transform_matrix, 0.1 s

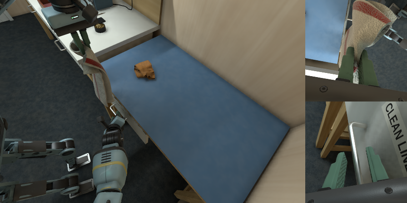R 459 78 729, 18 82 -55, 75 25 62, 33. L 443 125 1133, -1 0 -100, -95 -33 1, 9. Base. Camera 487 -290 1426, 24 47 -85, 93 -37 6
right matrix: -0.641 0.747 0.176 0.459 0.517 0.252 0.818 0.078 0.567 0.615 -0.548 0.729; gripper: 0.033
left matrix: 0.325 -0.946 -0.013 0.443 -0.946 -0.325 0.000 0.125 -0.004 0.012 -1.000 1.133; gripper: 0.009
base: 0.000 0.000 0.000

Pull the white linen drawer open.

right matrix: -0.640 0.748 0.176 0.462 0.518 0.251 0.818 0.090 0.567 0.615 -0.548 0.721; gripper: 0.000
left matrix: 0.329 -0.944 -0.013 0.443 -0.944 -0.329 -0.001 0.126 -0.003 0.013 -1.000 1.133; gripper: 0.005
